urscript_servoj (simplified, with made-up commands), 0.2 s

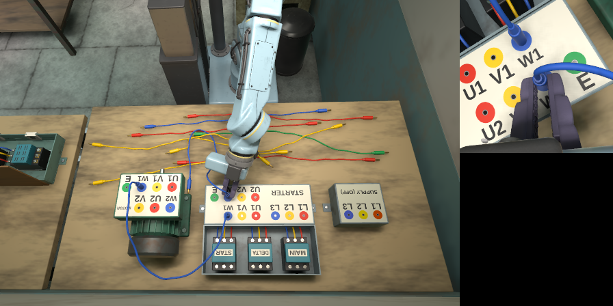R joints 73 17 -25 107 -20 19 24, -10 -561 84, -24 -64 -73, -94 35 1, 10. Torso joints 292. Base. Camera 13 -753 779, -3 40 -92, 100 -1 -4
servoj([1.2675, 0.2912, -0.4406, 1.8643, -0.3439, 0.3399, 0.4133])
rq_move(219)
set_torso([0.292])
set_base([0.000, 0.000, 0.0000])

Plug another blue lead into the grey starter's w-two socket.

servoj([1.2705, 0.3090, -0.4402, 1.8801, -0.3331, 0.3147, 0.4224])
rq_move(254)
set_base([0.000, 0.000, 0.0003])
